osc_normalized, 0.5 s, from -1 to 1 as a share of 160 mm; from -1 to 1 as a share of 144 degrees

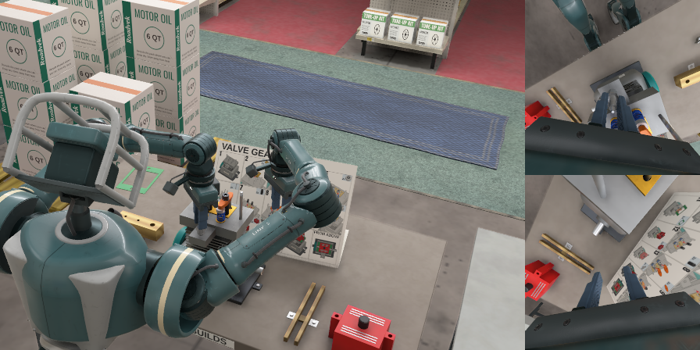R 520 -239 221, 0 0 -100, 62 79 0, 38. L 350 -91 247, 0 0 -100, 64 76 0, 16. Base. Camera -722 -667 1165, 79 31 -54, 39 -92 5

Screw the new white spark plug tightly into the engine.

[0.000, 0.000, 0.000, 0.000, 0.000, 0.000, 0.31, 0.004, 0.002, 0.003, -0.001, -0.003, 0.403, 0.70, 0.000, 0.000, 0.000]
